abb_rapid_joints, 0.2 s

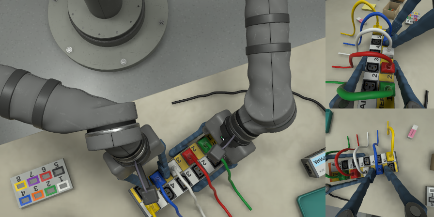R joints 70 15 -81 65 77 -77 63, 722 -50 75, 42 9 -90, 22 -97 0, 28. L joints 61 9 -59 31 116 -65 116, 734 25 28, 22 -68 -70, -97 -20 -11, 76. Camera 690 -20 854, -12 5 -99, 38 93 0
T_ROB_R: MoveAbsJ [70.3,14.9,-81.5,65.2,76.8,-77.1,62.8], vmax, fine, tool0;
T_ROB_R: g_MoveTo 27.5;
T_ROB_L: MoveAbsJ [60.7,8.8,-58.8,30.8,115.9,-65.4,116.0], vmax, fine, tool0;
T_ROB_L: g_MoveTo 76.5;

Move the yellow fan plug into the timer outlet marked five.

T_ROB_R: MoveAbsJ [71.6,19.4,-82.9,73.6,78.4,-79.7,67.5], vmax, fine, tool0;
T_ROB_L: MoveAbsJ [59.2,9.0,-59.0,31.4,114.6,-63.0,113.8], vmax, fine, tool0;
T_ROB_L: g_MoveTo 67.5;
